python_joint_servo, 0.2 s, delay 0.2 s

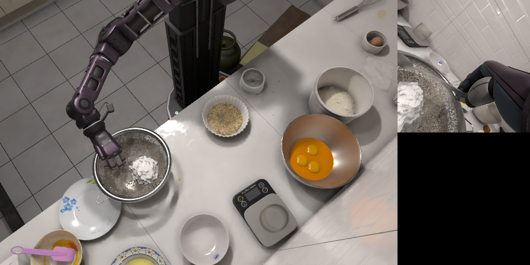R joints -31 48 60 73 101 -57 -69, 298 -631 191, 44 -12 -89, 90 7 43, 0, tips 13 34 104, 17 44 105, 4 43 105, -11 39 102, -23 40 92. Torso joints 820. Camera 666 -632 1106, -30 25 -92, 64 77 0
arm.servo_j([-0.534, 0.844, 1.051, 1.277, 1.767, -0.992, -1.206])
arm.gripper.move(0.000)
arm.move_thumb(0.013, 0.034, 0.104)
arm.move_index(0.017, 0.044, 0.105)
arm.move_middle(0.004, 0.043, 0.105)
arm.move_ring(-0.011, 0.039, 0.102)
arm.move_little(-0.023, 0.040, 0.092)
torso.move(0.820)

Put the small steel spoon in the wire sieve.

arm.servo_j([-0.307, 0.841, 0.943, 0.891, 1.818, -1.045, -1.570])
arm.move_thumb(0.013, 0.044, 0.100)
arm.move_index(0.017, 0.037, 0.103)
arm.move_middle(0.004, 0.040, 0.103)
arm.move_ring(-0.011, 0.040, 0.102)
